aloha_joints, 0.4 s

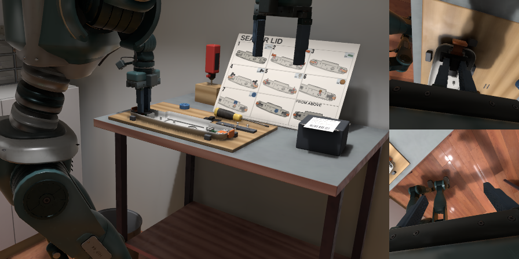R joints -11 119 22 120 -61 83 -143, 347 -332 289, 0 0 -100, 0 -100 0, 110. L joints 84 65 -111 130 -109 72 2, 321 244 44, 1 0 -100, 92 40 1, 19. Torso joints 398. Base. Camera -222 -956 384, 50 81 -30, 86 -51 4
[1.474, 1.127, -1.934, 2.262, -1.908, 1.253, 0.035, 0.17, -0.187, 2.071, 0.375, 2.102, -1.068, 1.454, -2.498, 1.00, 0.398, 0.000, 0.000, 0.000]

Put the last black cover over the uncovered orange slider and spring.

[1.528, 1.098, -1.858, 2.253, -1.801, 1.330, 0.178, 0.21, -0.190, 2.072, 0.376, 2.100, -1.068, 1.453, -2.500, 1.00, 0.398, 0.000, 0.000, 0.000]
